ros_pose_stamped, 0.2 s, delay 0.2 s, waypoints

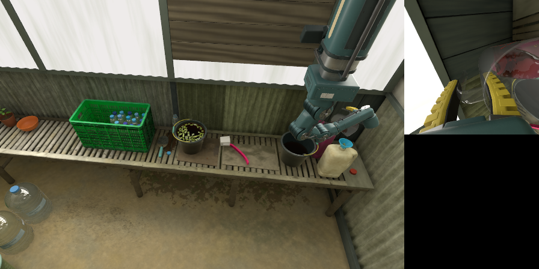R 327 -358 473, 87 8 -49, -49 -4 -87, 45. Base. Camera -970 464 1520, 69 8 -72, 11 -99 0
pose: {position: {x: 0.3266, y: -0.3582, z: 0.4733}, orientation: {x: -0.637, y: 0.582, z: -0.339, w: 0.375}}
gripper: {position: 0.0454}
base: {forward: 0.0000, left: 0.0000, turn_left: 0.000}

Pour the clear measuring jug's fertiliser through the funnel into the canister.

pose: {position: {x: 0.3181, y: -0.3591, z: 0.4718}, orientation: {x: -0.621, y: 0.567, z: -0.363, w: 0.401}}
gripper: {position: 0.0337}
base: {forward: 0.0000, left: -0.0001, turn_left: 0.000}
